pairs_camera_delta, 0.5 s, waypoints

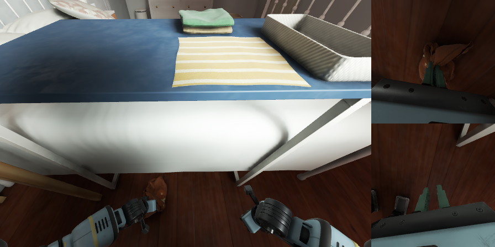R 263 395 531, 1 59 81, 87 -40 28, 20. L -183 456 697, 19 44 88, -97 24 9, 4. Base. Head 0 52. Camera 934, 0 -62 -78

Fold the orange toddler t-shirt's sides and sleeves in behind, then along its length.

R: position x=+0 y=-25 z=-31 rotation rx=+0.5 ry=+0.0 rz=+0.0 | L: position x=+0 y=-27 z=-30 grip=+1 | base forward=+0 left=+0 turn_left=+0.0
